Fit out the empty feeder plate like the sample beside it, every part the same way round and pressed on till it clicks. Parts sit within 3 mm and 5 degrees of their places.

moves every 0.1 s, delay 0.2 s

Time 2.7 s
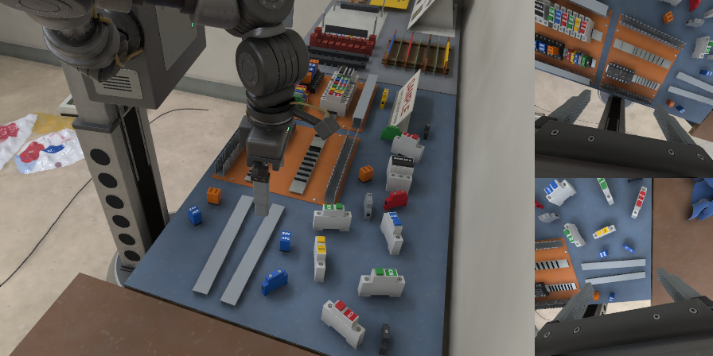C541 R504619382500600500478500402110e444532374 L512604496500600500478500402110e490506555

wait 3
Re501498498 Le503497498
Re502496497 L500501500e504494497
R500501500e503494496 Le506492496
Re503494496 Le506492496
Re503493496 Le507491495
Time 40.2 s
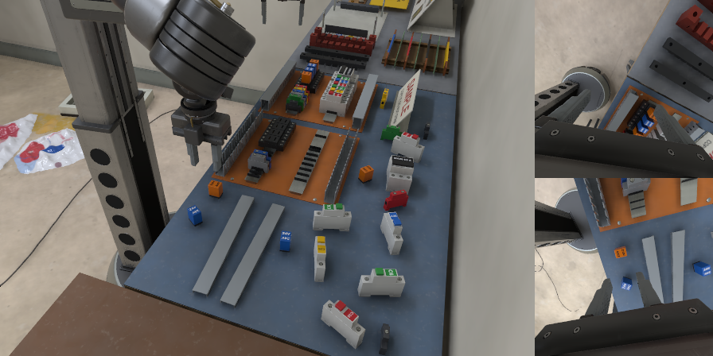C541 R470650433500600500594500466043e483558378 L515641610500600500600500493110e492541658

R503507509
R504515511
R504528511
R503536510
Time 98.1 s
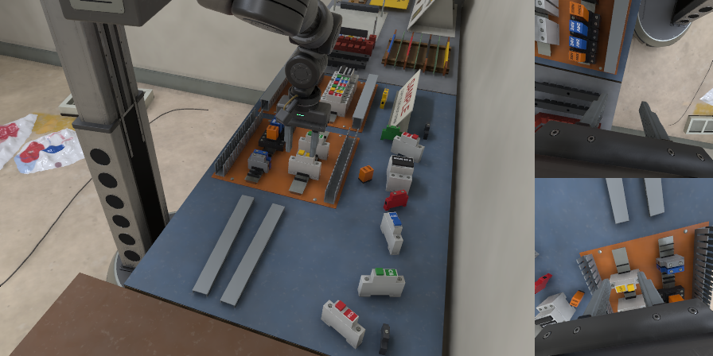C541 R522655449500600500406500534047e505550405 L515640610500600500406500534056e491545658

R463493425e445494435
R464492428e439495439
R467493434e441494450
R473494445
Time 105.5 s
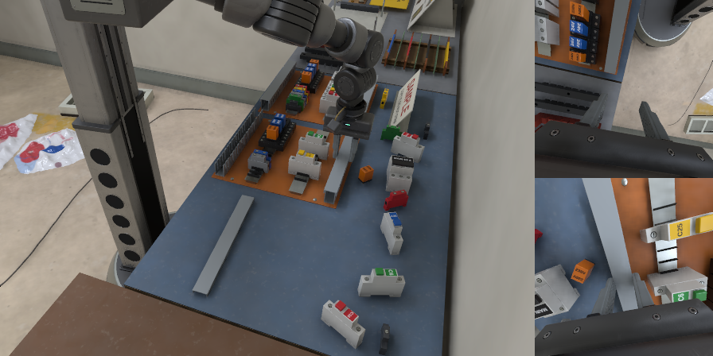C541 R552671467501600500406501534030e511568436 L516640610500600500406500534056e491545658

hold
R499505499
R499511499
R499515499
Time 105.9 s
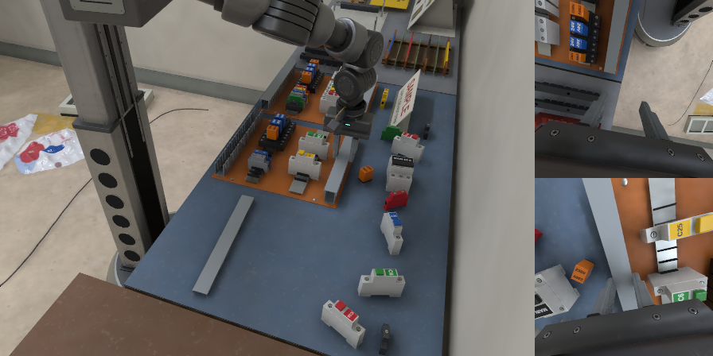C541 R552671467501600500406501534030e511568437 L515640610500600500406500534056e491545658

R499518499
R499519499
hold
hold
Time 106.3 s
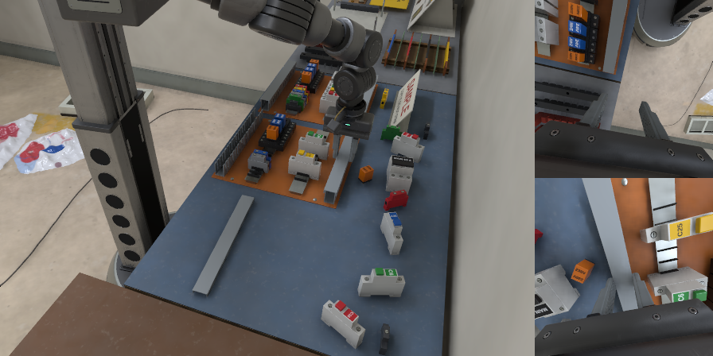C541 R552671467501600499406501535030e511568438 L514640610501600500406501534056e491545658

R499517499
R499509499
R499501499
R499499499
hold
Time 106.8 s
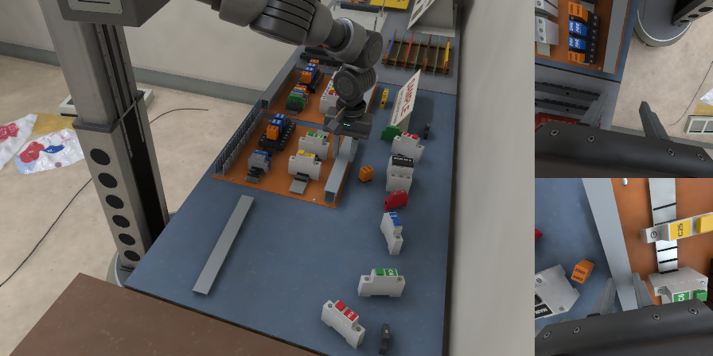C541 R552672467501600500406501534030e511568437 L515640610500600500406500534056e491545658

hold
hold
hold
R499506499
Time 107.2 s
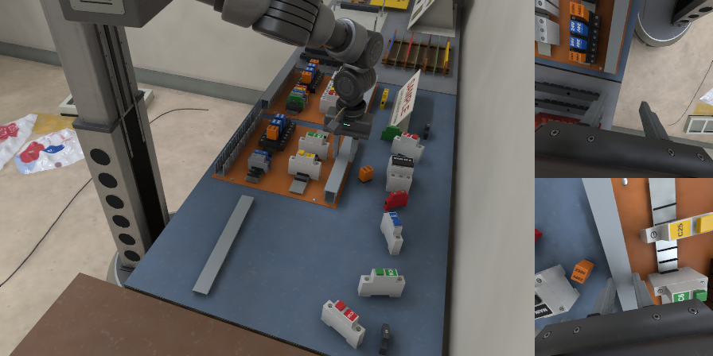C541 R552672467501600500406501534030e511568436 L515640610500600500406500534056e491545658

R499512499
R499517499
R499520499
R499521499
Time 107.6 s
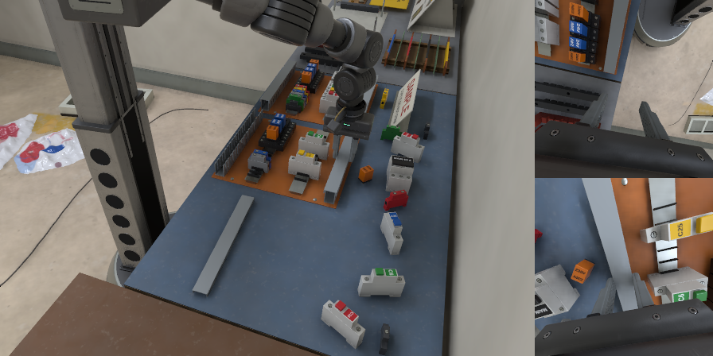C541 R552672467501600500406501535030e511568437 L515640610500600500406500534056e491545658

hold
hold
R499519499
R499510499
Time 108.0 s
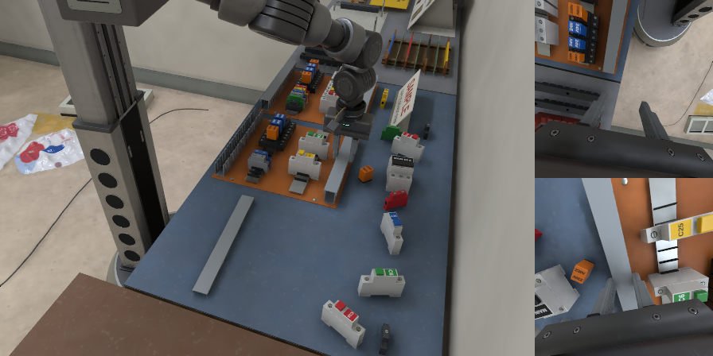C541 R552672467501600500406501535030e510569438 L514640610501600500406500534056e491545658

R499501499
R499498499
hold
hold
hold
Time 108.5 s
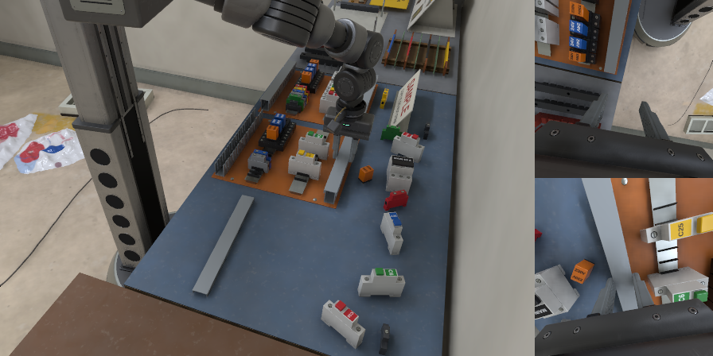C541 R552672467501600500406501534030e511568436 L516640610500600500406500534056e491545658

hold
R500500500500500500500
hold
hold
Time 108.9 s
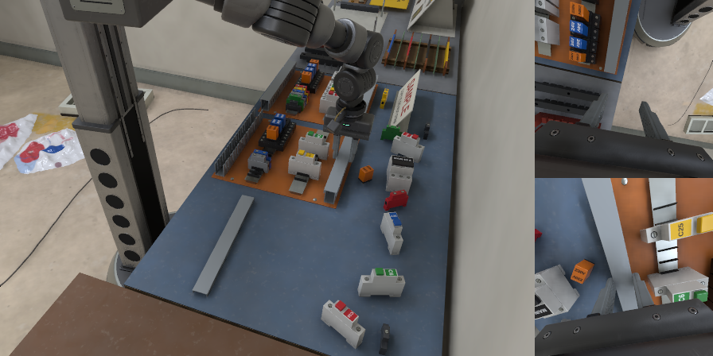C541 R552672467501600500406501534030e511568436 L515640610500600500406500534056e491545658

hold
hold
hold
hold
hold
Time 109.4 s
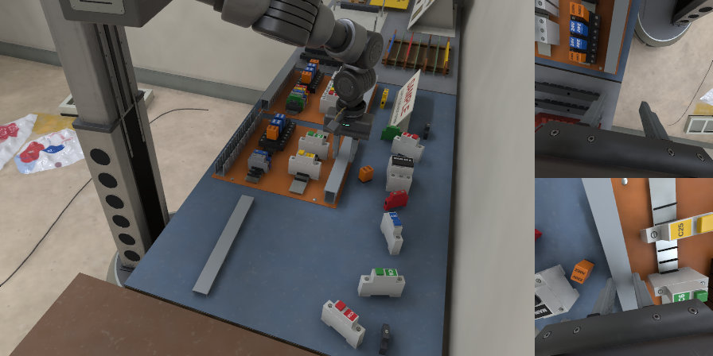C541 R552672467501600500406501534030e511568437 L515640610500600500406500534056e491545658

R500500500500500500512
hold
hold
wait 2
R499498499
